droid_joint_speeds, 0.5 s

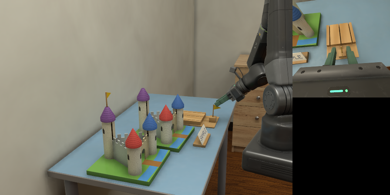R joints 50 21 129 93 41 40, 356 -116 103, 77 12 -63, 16 -99 0, 28. Torso joints 374. Base. Camera -134 1216 566, 53 -79 -30, -84 -55 -3

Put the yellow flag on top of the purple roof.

[-0.07, 0.33, -0.03, 0.39, 0.02, -0.45, 0.78, 0.000, 0.000, 0.000, 0.000]
